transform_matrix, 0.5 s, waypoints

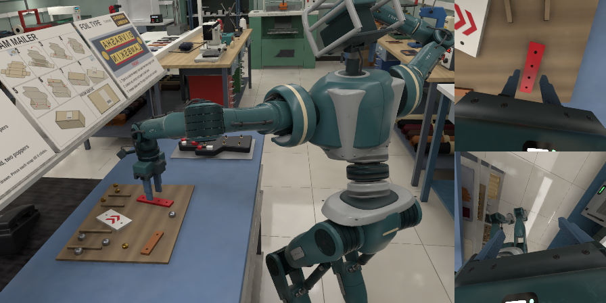R 312 -310 321, 0 0 -100, 0 -100 0, 110. L 219 592 45, -1 0 -100, 67 -74 -1, 41. Base. Camera -787 800 646, 82 -38 -43, -44 -90 -5
right matrix: 1.000 -0.001 0.000 0.312 -0.001 -1.000 0.003 -0.310 0.000 -0.003 -1.000 0.321; gripper: 0.110
left matrix: 0.741 0.672 -0.010 0.219 0.672 -0.741 0.003 0.592 -0.006 -0.009 -1.000 0.045; gripper: 0.041
base: 0.000 0.000 0.000

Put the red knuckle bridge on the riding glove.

right matrix: 1.000 -0.001 0.000 0.312 -0.001 -1.000 0.002 -0.310 0.000 -0.002 -1.000 0.321
left matrix: 0.740 0.672 -0.010 0.220 0.672 -0.740 0.004 0.592 -0.005 -0.010 -1.000 0.021
